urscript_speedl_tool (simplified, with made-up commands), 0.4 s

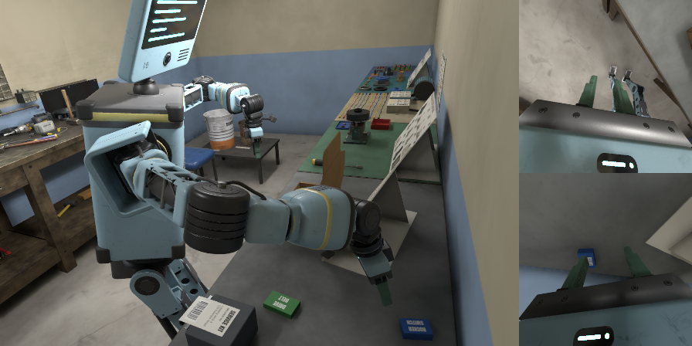R 221 588 589, 27 96 0, -7 2 100, 64. L -59 521 1307, 0 100 1, 20 1 -98, 30. Base. Camera 1548, -4 42 91, 100 9 0

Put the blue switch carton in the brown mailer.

right: speedl(in_tool([-0.118, -0.118, 0.067, 0.06, -0.09, 0.37]), a=5)
right: rq_move(112)
left: speedl(in_tool([0.000, 0.000, 0.000, 0.00, 0.00, 0.00]), a=5)
left: rq_move(186)
set_base([0.000, 0.000, 0.000])
